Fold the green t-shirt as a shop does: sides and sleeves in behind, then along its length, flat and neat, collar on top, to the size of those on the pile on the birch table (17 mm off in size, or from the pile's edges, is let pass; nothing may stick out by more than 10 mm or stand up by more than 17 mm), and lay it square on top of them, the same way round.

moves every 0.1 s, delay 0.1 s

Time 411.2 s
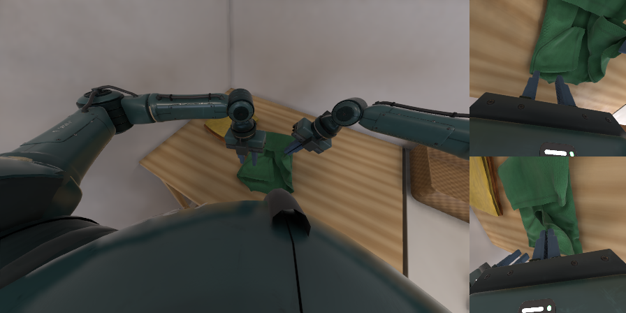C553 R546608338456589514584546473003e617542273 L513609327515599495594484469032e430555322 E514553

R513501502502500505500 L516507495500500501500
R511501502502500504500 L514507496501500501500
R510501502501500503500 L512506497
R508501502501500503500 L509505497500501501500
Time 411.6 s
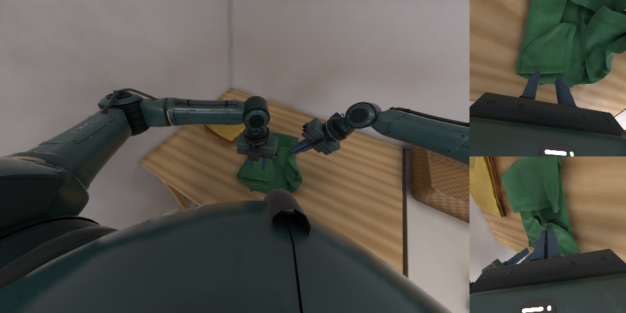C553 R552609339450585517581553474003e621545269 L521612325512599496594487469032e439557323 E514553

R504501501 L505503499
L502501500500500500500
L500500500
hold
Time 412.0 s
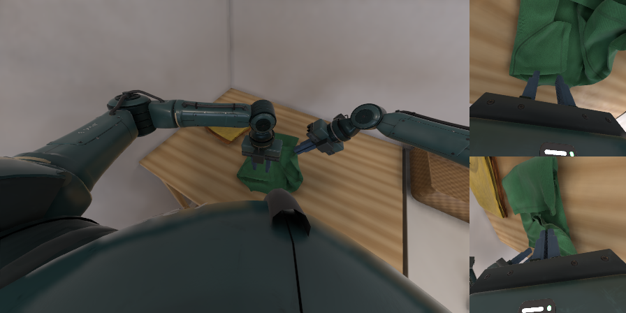C553 R554609340448583517579555475003e621546267 L523614325511599496594488469032e442558324 E514553

hold
hold
R501499498 L503501500
R502498497 L507502500
R503498495 L510503499
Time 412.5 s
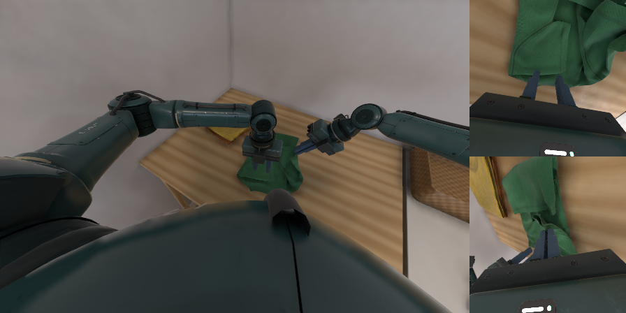C553 R555609339448583517580555475003e622546267 L524614324512599496594488469032e442558324 E514553

R504498494500500501500 L511504499
R505497493 L511506499
R505497493500500501500 L512507499
R504496492500500501500 L511508499
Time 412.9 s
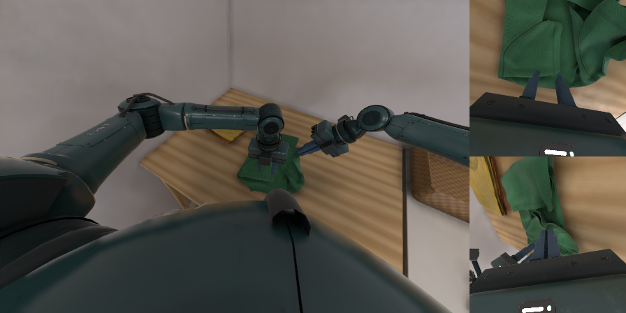C553 R556607337447583517579556475003e624545264 L529616324511599496594488469032e447559323 E514553

R505496492500500501500 L510509499
R505496492500500501500 L509510499e509502499
R505497493500500501500 L507510498e507502499
R504497493500500501500 L505510499e505502499
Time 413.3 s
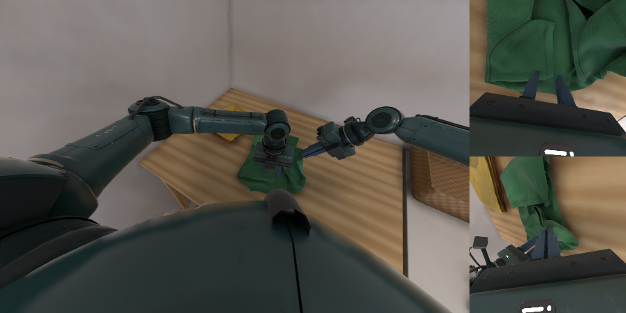C553 R559606333446582517578557475003e626545260 L533620324511599496594488469032e451561323 E514553

R504497494500500501500 L504511499e504505498
R503498495 L503509499
R503499496500500501500 L502507500
L501504500
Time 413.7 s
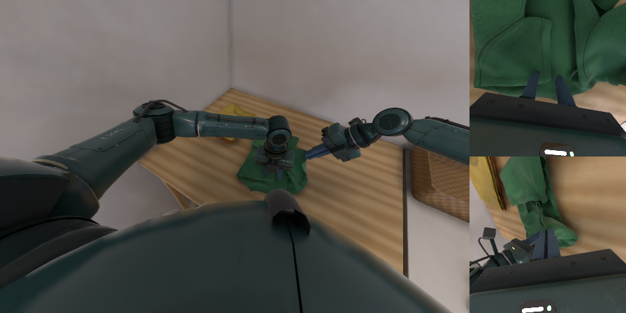C553 R560605331445581518577558475003e628544257 L535624323512599496594488469032e453562322 E514553

hold
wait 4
L500501500
hold
L500502500
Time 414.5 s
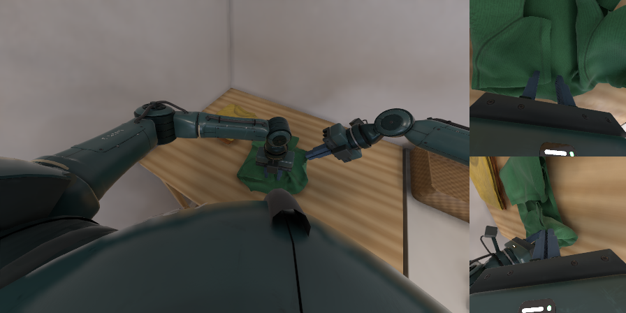C553 R561605331444581518577558475003e628544257 L535625323512599496594488469032e454563322 E514553

L500502500
L500502500
L500502500
hold
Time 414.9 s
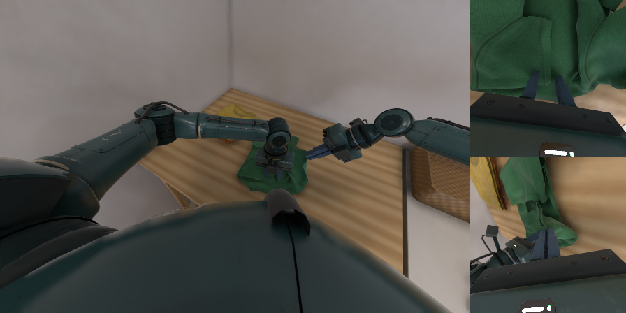C553 R561605331444581518577558475003e628544257 L535626323512599496594488469032e454563322 E514553

hold
L500501500500499500497
L499502500
L499502500500500500496
L498501500
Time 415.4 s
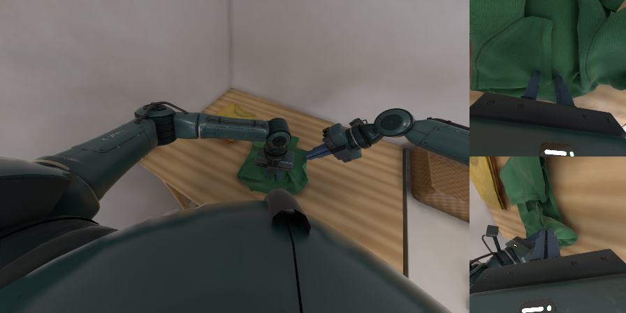C553 R561605331444581518577558475003e628544257 L535626323511599497595488470029e454563322 E514553

L498501500500500500496
L498502501
L499502501500500500497
L498502501
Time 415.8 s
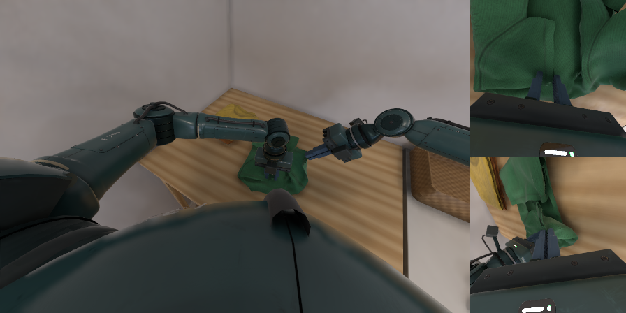C553 R561605331444581518577558475003e628544257 L534626324511599497594488469021e453563322 E514553

L498501501500500499497
L498502501
L498502501500500500497
hold
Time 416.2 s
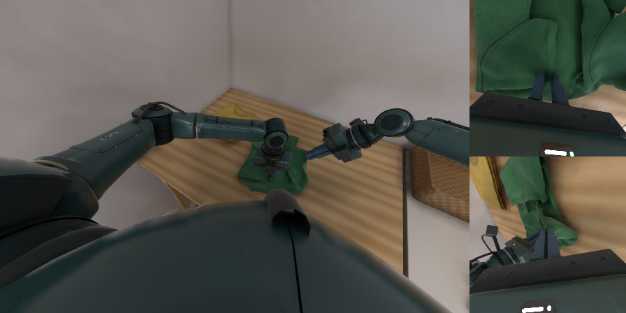C553 R561605331444581518577558475003e628544257 L533626324512599497594488469015e452564322 E514553

R500500500 L498502501500500500494
L496502501500500500494
L496502501
hold
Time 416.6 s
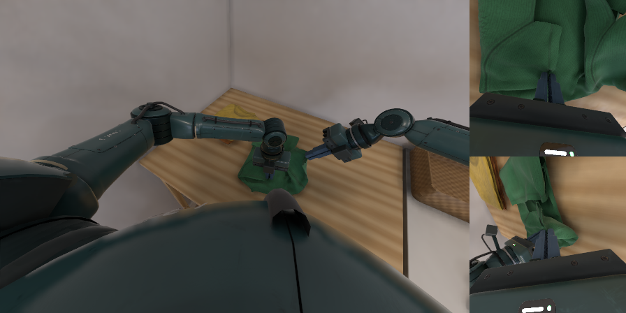C553 R561604331444581518577558475003e628544257 L532626324512599497594488469004e451563322 E514553

hold
hold
L500499500
L500495500
L501491501499500500500
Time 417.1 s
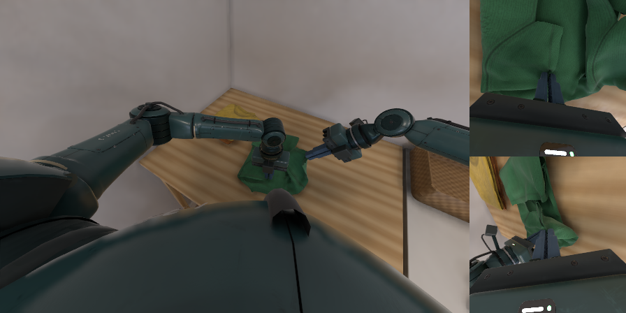C553 R561604331444581518577558475003e628544257 L532626324512599497594488469005e451563322 E514553

L501489501
L501488500
L501487500
L501489501
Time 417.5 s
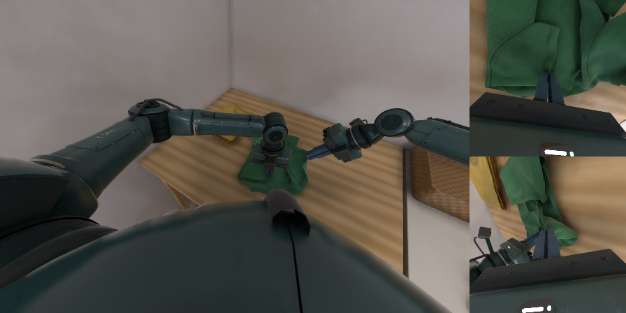C553 R561604331444581518577558475003e628544257 L532622324512599496594488470004e451562322 E514553

L501493501
L500496500
hold
hold
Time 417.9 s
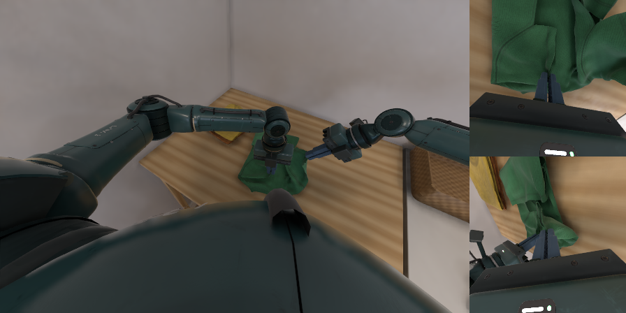C553 R561604331444581518577558475003e628544257 L533618324512599496594488469004e451560323 E514553

hold
L502500501500498501500
L505500501500496501500
L506499501500494501500
